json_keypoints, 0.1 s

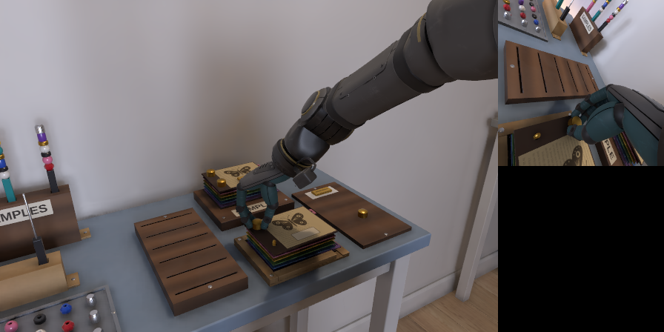R 496 -37 60, -1 0 -100, 85 53 -1, 10, tips 13 28 105, 20 51 105, 5 50 106. Base. Camera 48 268 399, 77 -50 -40, -55 -84 -2
{"arm": {"points": [497.3, -37.1, 179.5, 483.5, -44.8, 59.6, 508.7, -29.0, 59.4], "thumb": [12.5, 27.8, 104.6], "index": [19.7, 50.5, 105.0], "middle": [4.6, 49.8, 105.6]}, "base": [0.0, 0.0, 0.000]}

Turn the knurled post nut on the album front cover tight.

{"arm": {"points": [496.4, -35.8, 180.4, 486.3, -37.8, 60.5, 506.1, -35.2, 60.4], "thumb": [14.5, 39.5, 100.8], "index": [18.8, 46.4, 103.9], "middle": [4.5, 43.8, 103.3]}}
